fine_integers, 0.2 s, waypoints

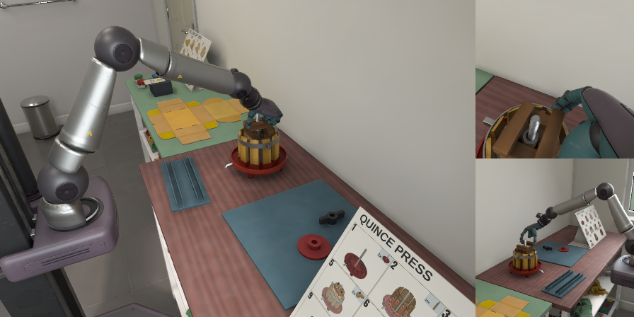R 684 160 192, 1 37 -93, 100 -3 0, 79, tips 16 -1 124, 23 93 126, 6 93 125, -10 42 56, -22 41 51. Base. Camera 210 -824 736, 30 79 -53, 92 -39 -5
68449,16003,19188,-20407,-19869,-3895,7896,1573,-72,12436,2321,9322,12551,640,9327,12541,-999,4211,5595,-2180,4147,5068,0,0,0

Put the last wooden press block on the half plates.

68461,15918,18050,-20426,-19888,-3908,6435,1614,1354,12530,2259,8547,12620,638,8574,12527,-1050,4164,5653,-2106,4064,5133,-4,17,-1
